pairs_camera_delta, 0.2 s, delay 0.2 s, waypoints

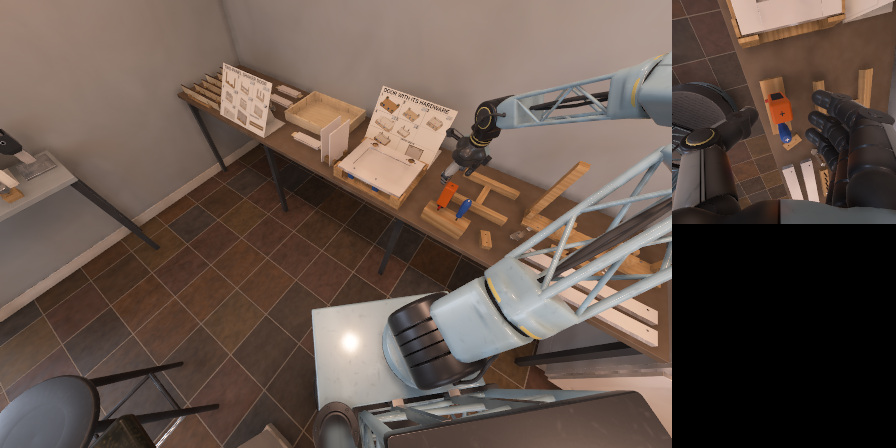R 442 -190 892, 5 36 93, 79 -58 19, 68, tips 0 -47 176, 30 44 178, 0 44 178, -30 44 178. Base. Head -8 56. Camera 922, 0 -56 -83

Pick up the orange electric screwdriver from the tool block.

position x=+13 y=+19 z=+14 rotation rx=-10.2 ry=-5.9 rz=-8.8 grip=+1 thumb thumb_x=+0 thumb_y=+0 thumb_z=+0 index index_x=+0 index_y=+0 index_z=+0 middle middle_x=+0 middle_y=+1 middle_z=+0 ring ring_x=+0 ring_y=+0 ring_z=+0 | base forward=+0 left=+0 turn_left=+0.0
